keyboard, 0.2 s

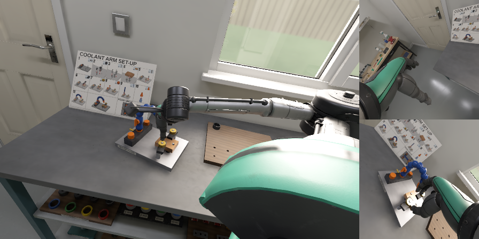R -13 337 446, 2 99 17, -22 -16 96, 42, tips 15 18 124, 23 75 125, 6 75 125, -10 40 66, -21 39 59. L -356 -2 225, 0 100 0, 80 0 -60, 96, tips 15 12 123, 21 -106 124, 4 -106 125, -13 -107 122, -28 -104 102. Base. Head -53 26. Camera 487, 8 53 84, 99 -14 0

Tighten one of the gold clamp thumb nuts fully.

-
